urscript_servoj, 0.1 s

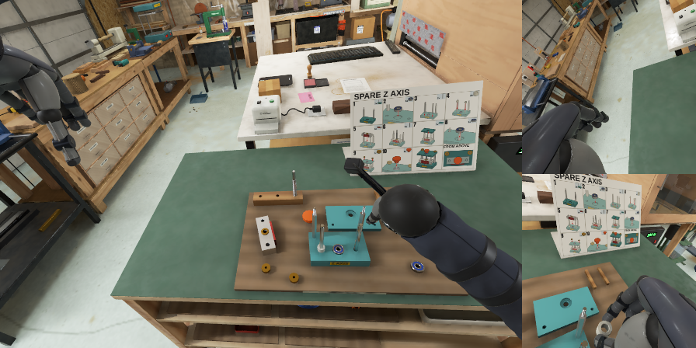R joints -4 11 -21 128 -33 -106 95, 421 -242 184, 35 7 -93, 20 -98 1, 7, tips 15 30 124, 16 60 125, 7 45 62, -10 42 56, -22 41 51. L joints 85 45 -56 102 62 -97 46, 584 222 497, 0 0 -100, -100 0 0, 96, tips 15 12 123, 21 -106 124, 4 -106 125, -13 -107 122, -28 -104 102. Torso joints 906. Base. Camera 188 97 646, 72 -26 -64, -44 -89 -13
servoj([-0.0645, 0.1876, -0.3671, 2.2368, -0.5814, -1.8472, 1.6497]) # right
rq_move(236) # right
set_thumb([0.015, 0.030, 0.124]) # right
set_index([0.016, 0.060, 0.125]) # right
set_middle([0.007, 0.045, 0.062]) # right
set_ring([-0.010, 0.042, 0.056]) # right
set_little([-0.022, 0.041, 0.051]) # right
servoj([1.4780, 0.7902, -0.9786, 1.7799, 1.0892, -1.6848, 0.8088]) # left
rq_move(0) # left
set_thumb([0.015, 0.012, 0.123]) # left
set_index([0.021, -0.106, 0.124]) # left
set_middle([0.004, -0.106, 0.125]) # left
set_ring([-0.013, -0.107, 0.122]) # left
set_little([-0.028, -0.104, 0.102]) # left
set_torso([0.906])
set_base([0.000, 0.000, 0.0000])

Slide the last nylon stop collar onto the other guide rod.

servoj([-0.0380, 0.1705, -0.4038, 2.1959, -0.5885, -1.8180, 1.6489]) # right
rq_move(255) # right
set_thumb([0.016, 0.040, 0.122]) # right
set_index([0.017, 0.051, 0.123]) # right
set_ring([-0.011, 0.042, 0.056]) # right
set_little([-0.021, 0.041, 0.051]) # right
servoj([1.4786, 0.7910, -0.9777, 1.7810, 1.0905, -1.6859, 0.8092]) # left
set_base([0.000, 0.000, 0.0002])
